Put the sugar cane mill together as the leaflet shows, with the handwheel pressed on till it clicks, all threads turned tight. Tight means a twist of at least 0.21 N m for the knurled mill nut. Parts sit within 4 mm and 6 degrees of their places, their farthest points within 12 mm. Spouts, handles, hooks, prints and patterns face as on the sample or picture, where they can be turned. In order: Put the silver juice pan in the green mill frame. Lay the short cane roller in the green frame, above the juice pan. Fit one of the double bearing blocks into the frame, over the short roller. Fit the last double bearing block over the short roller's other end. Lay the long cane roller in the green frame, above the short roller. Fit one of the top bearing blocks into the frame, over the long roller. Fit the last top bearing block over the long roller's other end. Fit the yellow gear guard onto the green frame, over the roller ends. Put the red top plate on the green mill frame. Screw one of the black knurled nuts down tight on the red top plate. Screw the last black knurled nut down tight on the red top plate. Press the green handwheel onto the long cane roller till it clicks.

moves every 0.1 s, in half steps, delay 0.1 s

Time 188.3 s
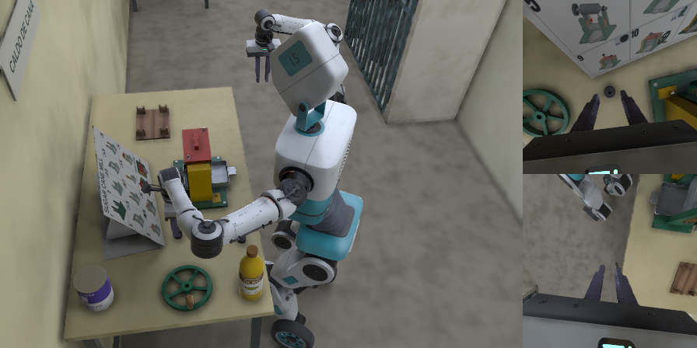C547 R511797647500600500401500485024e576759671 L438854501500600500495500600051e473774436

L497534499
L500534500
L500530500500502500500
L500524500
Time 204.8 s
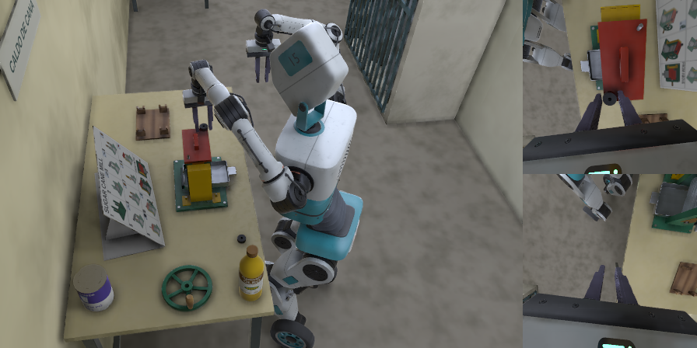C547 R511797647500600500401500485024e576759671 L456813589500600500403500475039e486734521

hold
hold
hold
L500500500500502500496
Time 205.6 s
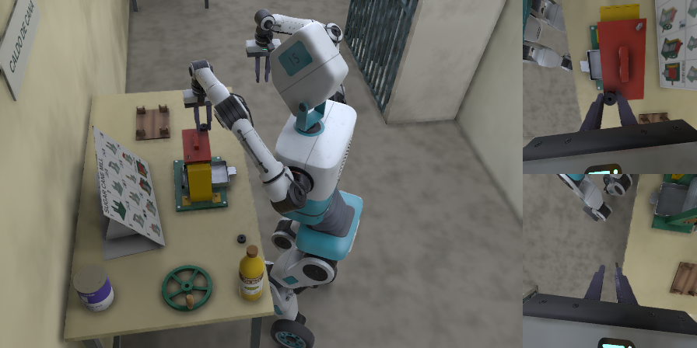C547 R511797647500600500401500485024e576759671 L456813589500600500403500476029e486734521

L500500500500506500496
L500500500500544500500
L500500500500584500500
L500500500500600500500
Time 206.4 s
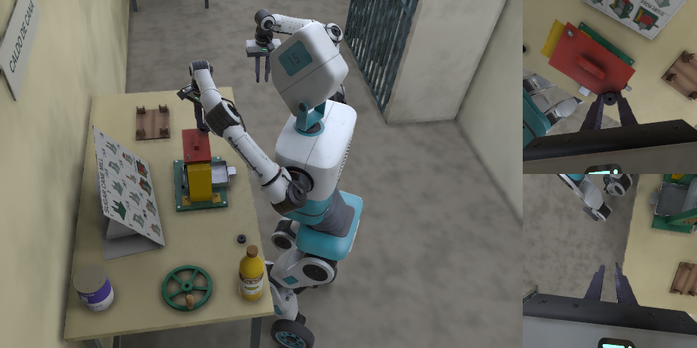C547 R511797647500600500401500485024e576759671 L456813589500600500428500569029e479738518

L500500500500604500500e485514495
L500500500500604500500
L500500500500604500500
L500500500500604500500
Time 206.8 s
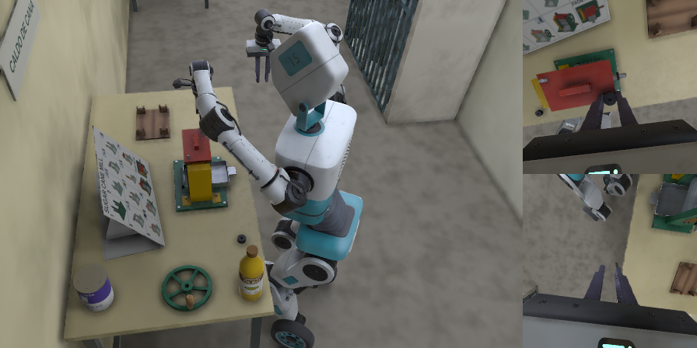C547 R511797647500600500401500485024e576759671 L456813589500600500498500600029e476742517

L500500500500604500500
L500500500500604500500
L500500500500604500500
L500500500500604500500e491512496
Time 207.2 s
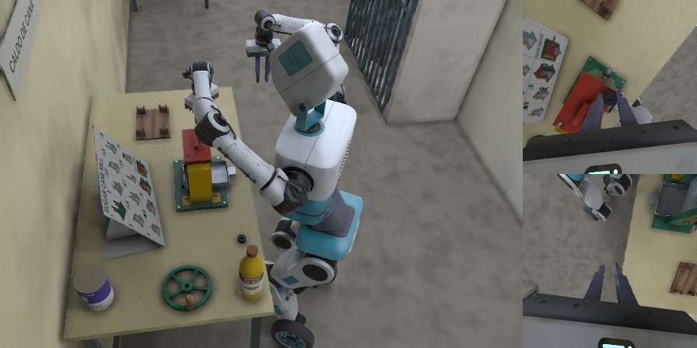C547 R511797647500600500401500485024e576759671 L456813589500600500570500572029e472746516

L500500500500604500500
L500500500500604500500
L500500500500604500500
L500500500500604500500
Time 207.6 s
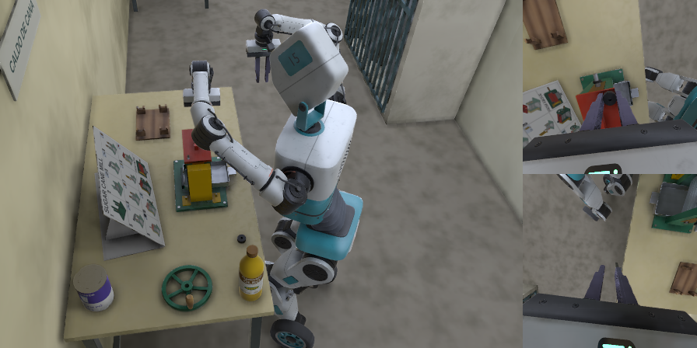C547 R511797647500600500401500485024e576759671 L456813589500600500600500501029e469749515

L500500500500604500500
L500500500500604500500
L500500500500606500500e496510500
L500500500500606500500
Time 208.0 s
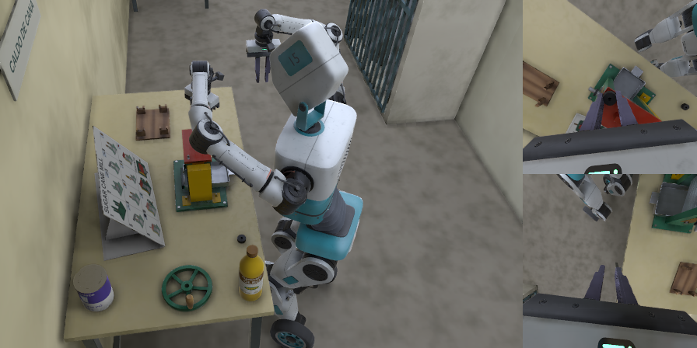C547 R511797647500600500401500485024e576759671 L456813589500600500571500430029e467753515

L500500500500596500500
L500500500500560500500
L500500500500522500500
hold
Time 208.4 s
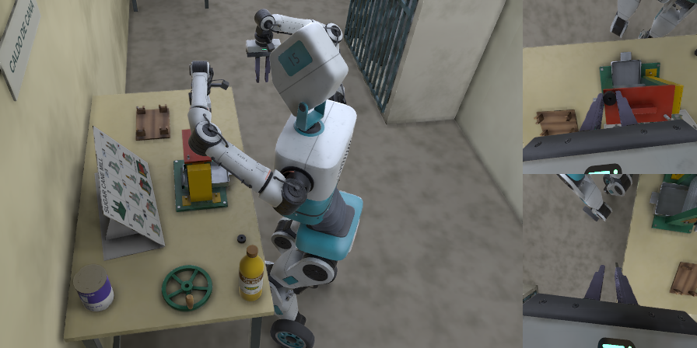C547 R511797647500600500401500485024e576759671 L456813589500600500522500403029e466756515

hold
L500500500500542500500
L500500500500586500500
L500500500500604500500
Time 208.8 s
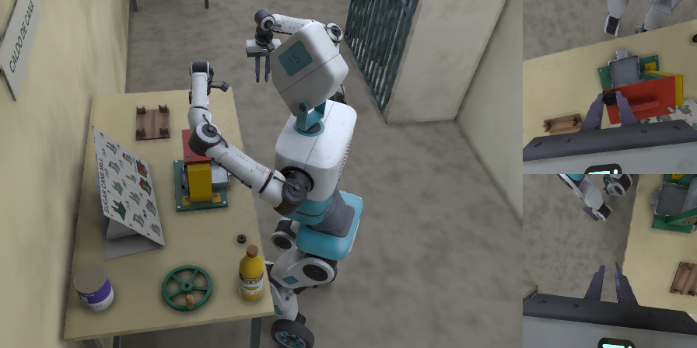C547 R511797647500600500401500485024e576759671 L456813589500600500500500400029e466756515

L500500500500604500500
L500500500500604500500
L500500500500604500500e498506501
L500500500500604500500
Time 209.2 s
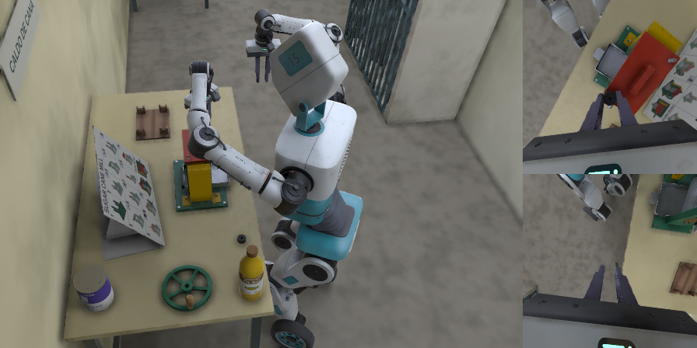C547 R511797647500600500401500485024e576759671 L456813589500600500429500429029e465759516

L500500500500598500500
L500500500500560500500
L500500500500520500500
L500500500500504500500
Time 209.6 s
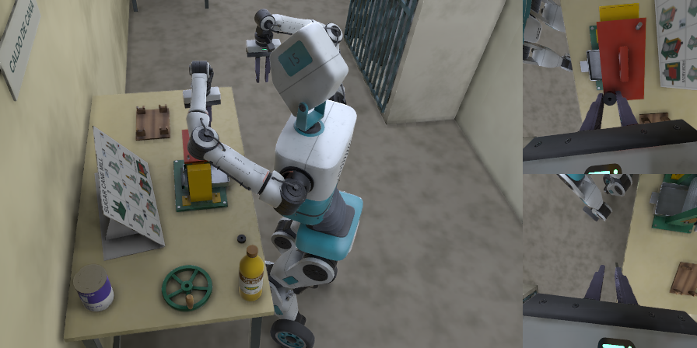C547 R511797647500600500401500485024e576759671 L456813589500600500403500478029e464761516

hold
hold
L500500500500500500510
hold
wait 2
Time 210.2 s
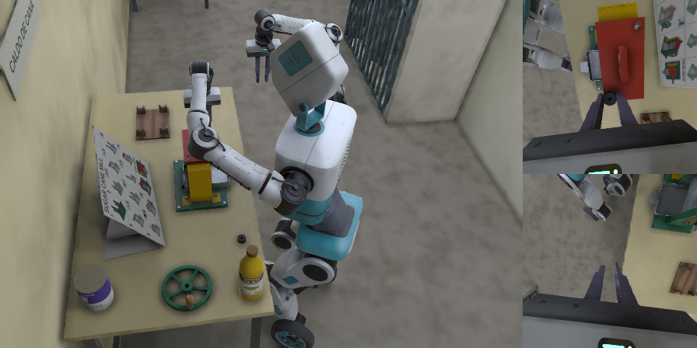C547 R511797647500600500401500485024e576759671 L456813589500600500402500479031e464761516

hold
hold
L500500500500492500500
L500500500500456500500
L500500500500418500500
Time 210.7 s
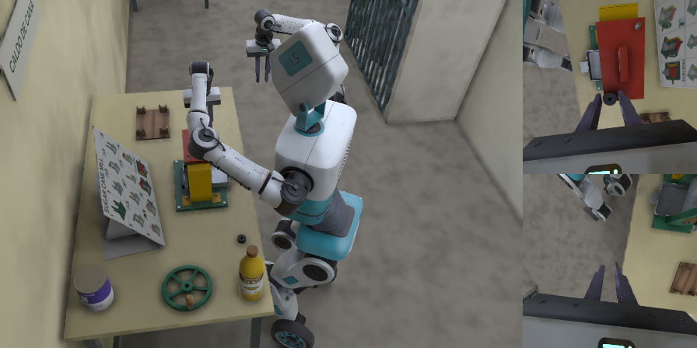C547 R511797647500600500401500485024e576759671 L456813589500600500403500476039e464761516

L500500500500400500500
L500500500500396500500
L500500500500396500500e506482499
L502500499500396500500
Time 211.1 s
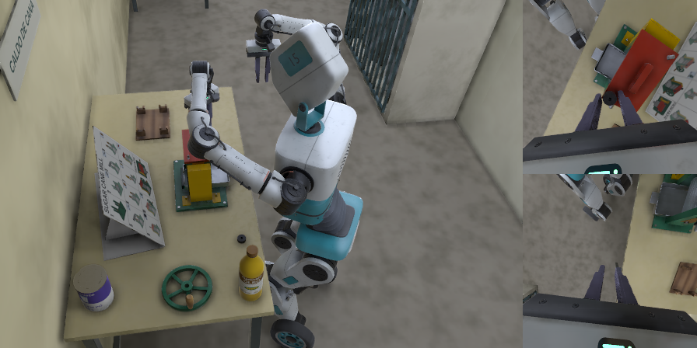C547 R511797647500600500401500485024e576759671 L456813589500600500440500420039e465759516

L500500500500396500500
L500500500500398500500
L500500500502398499500
L500500500500396500500
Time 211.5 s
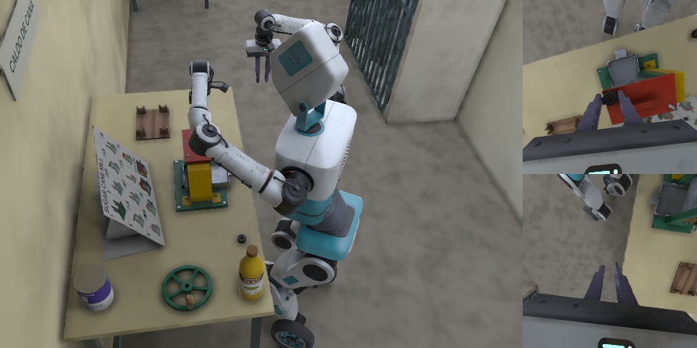C547 R511797647500600500401500485024e576759671 L456813589500600500514500401039e466756516

L500500500500396500500
L500500500500396500500e510480496
L500498500500396500500
L500498500500396500500
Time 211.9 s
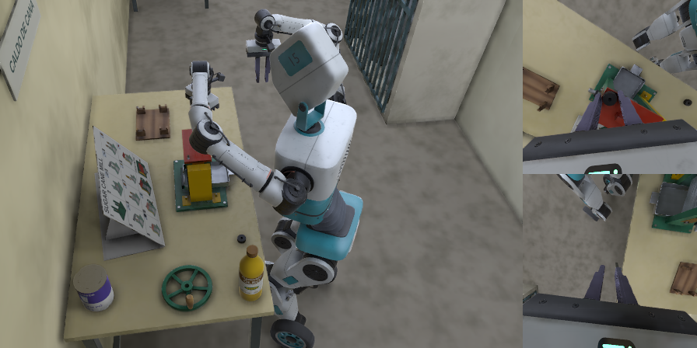C547 R511797647500600500401500485024e576759671 L456813589500600500580500440039e468753515

L500500500500396500500
L500502500501398502500
L500500500501398502500
L500498500500396500500
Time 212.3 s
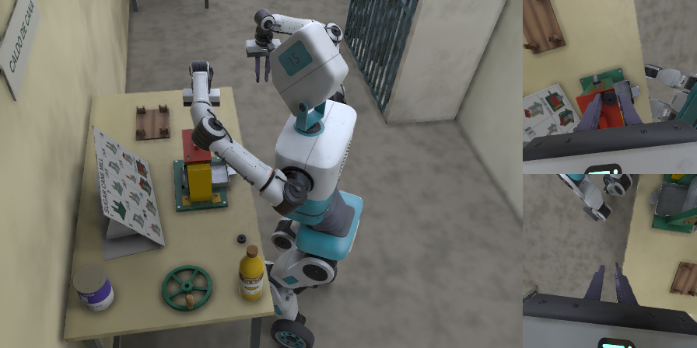C547 R511797647500600500401500485024e576759671 L456813589500600500599500514039e469750515

L500500500500396500500e514480503
L500500500500396500500
L500500500500396500500
L500500500500396500500
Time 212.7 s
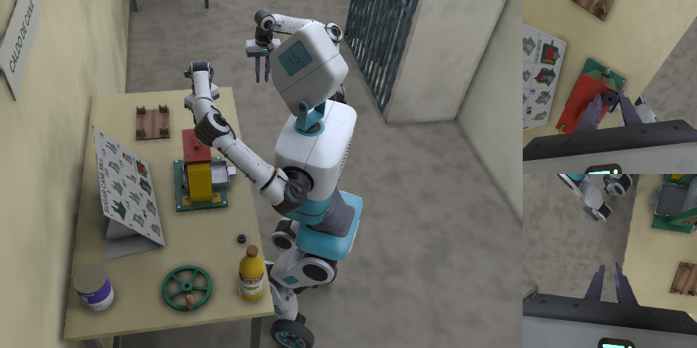C547 R511797647500600500401500485024e576759671 L456813589500600500560500580039e472746516

L500500500500398500500
L500500500500398500500e519478504
L500500500500396500500
L500498500500396500500
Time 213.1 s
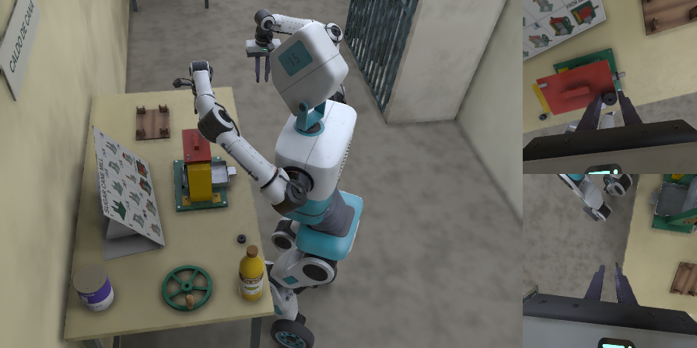C547 R511797647500600500401500485024e576759671 L456813589500600500486500599039e475742517

L500500500500396500500
L500500500500396500500
L500500500500398500500
L500500500500398500500
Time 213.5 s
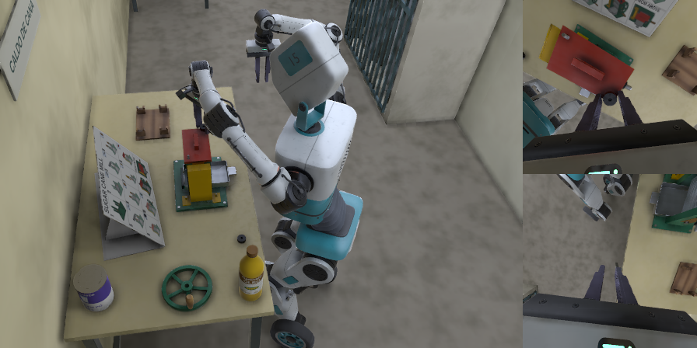C547 R511797647500600500401500485024e576759671 L456813589500600500419500559039e479738518

L500500500500396500500e529482512
L500500500500404500500
L501500502500440500500
L500500500
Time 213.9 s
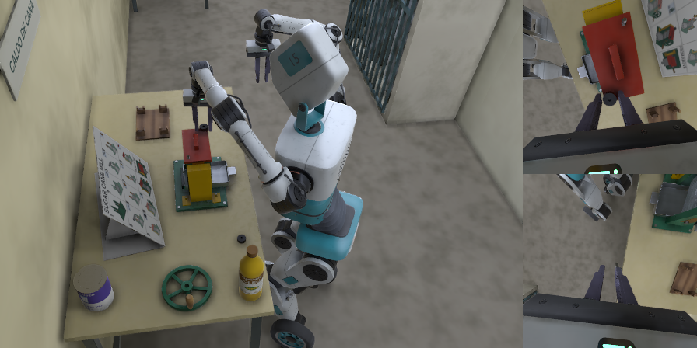C547 R511797647500600500401500485024e576759671 L456813589500600500401500487039e485735520

hold
hold
L500500500500500500496
hold
L500500500
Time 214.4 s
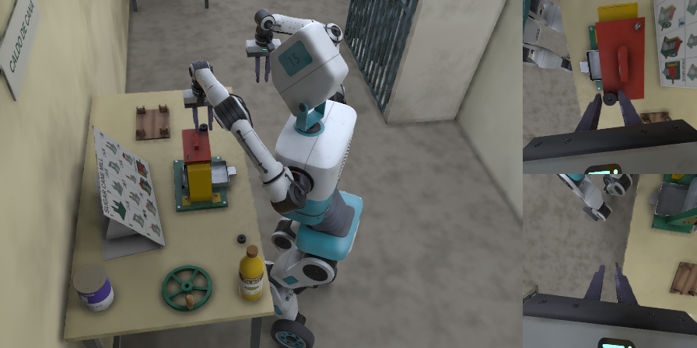C547 R511797647500600500401500485024e576759671 L456813589500600500402500478039e485734520

hold
L500500500500500500496
hold
L500500500500500500496
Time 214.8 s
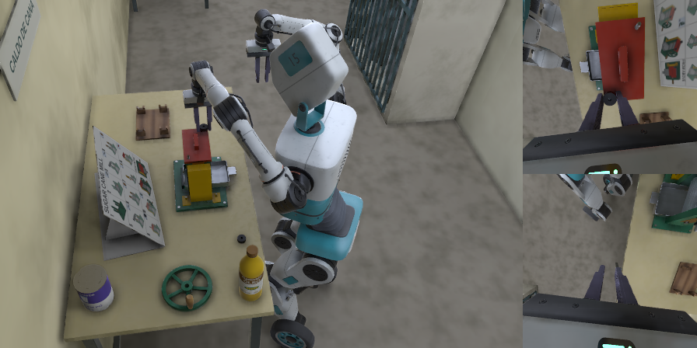C547 R511797647500600500401500485024e576759671 L456813589500600500402500478031e485734520

hold
L500500500500500500496
hold
L500500500500508500496
L500500500500544500500
